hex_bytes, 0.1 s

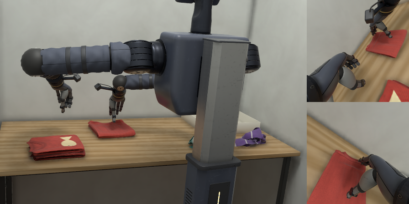R -162 532 1757, 0 100 1, -20 -1 98, 96, tips 15 -12 123, 21 106 124, 4 106 125, -13 107 121, -27 102 104. L -364 461 1612, 1 100 8, -15 8 -99, 49, tips 15 -15 125, 21 -79 126, 4 -79 126, -13 -80 122, -28 -82 109. Base. Camera 610, 2 24 97, 100 -7 0

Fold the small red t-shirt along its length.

80D7ED81D7FD8018280008008008008008008008008008008008008008008008008338A17D78457EF8277BD800800800800800800800800800800800800800800800800800800
